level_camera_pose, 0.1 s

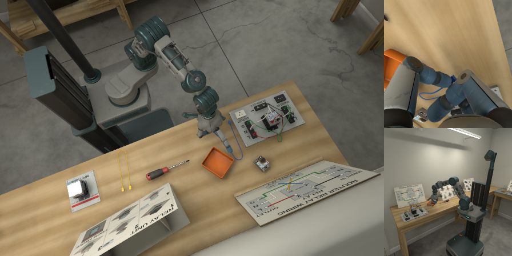R 7 1068 418, 7 99 -8, 79 0 61, 0, tips 0 -6 137, -23 0 98, 0 12 131, -126 0 136. Base. Camera 1996, -7 92 38, 100 7 0
R502767355507599492579500561000t500500500i500500500m500500500r500500500 B500500500

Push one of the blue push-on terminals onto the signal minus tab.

R502760353505600493580500559000t500502498i500500501m500498498
